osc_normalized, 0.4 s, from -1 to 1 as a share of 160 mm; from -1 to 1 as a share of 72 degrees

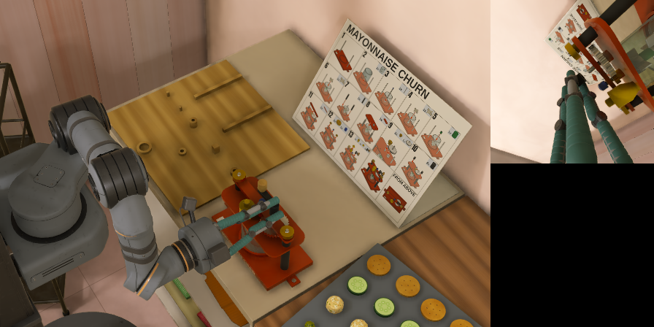R 449 -243 1007, 100 0 0, 0 0 -100, 23. Base. Camera -110 -977 2265, 35 53 -77, 83 -55 0

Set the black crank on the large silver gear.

[0.001, -0.001, -0.007, 0.000, 0.000, 0.000, 0.78, 0.000, 0.000, 0.000]
